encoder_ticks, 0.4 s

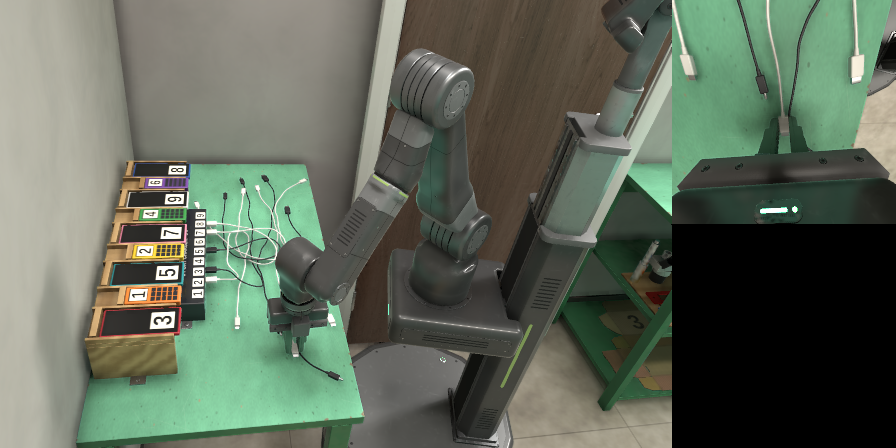R joints -48 37 105 0 38 -59, 376 255 15, 0 0 -100, -95 -30 0, 13. Torso joints 357. Camera 335 989 895, -1 -79 -61, -99 -7 11
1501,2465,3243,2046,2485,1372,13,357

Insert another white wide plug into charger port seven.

1510,2383,3218,2047,2594,1487,0,357
